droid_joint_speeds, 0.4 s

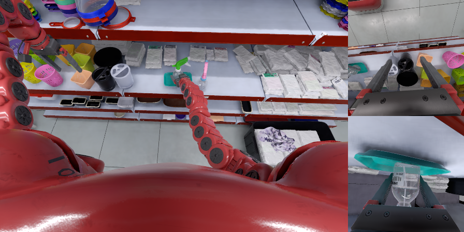R joints 30 10 -25 9 -15 -8 -31, 783 8 39, 81 30 -50, -34 94 0, 62. L joints 88 33 -35 7 12 -39 -13, 571 466 302, 9 0 -100, 0 100 0, 80. Torso joints 513. Camera 145 4 771, 43 2 -90, 4 -100 0

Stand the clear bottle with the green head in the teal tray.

[0.00, 0.00, 0.00, 0.00, 0.00, 0.00, 0.01, 0.00, 0.00, 0.00, 0.00, 0.00, 0.00, 0.00, 0.00, 0.00, 0.000]
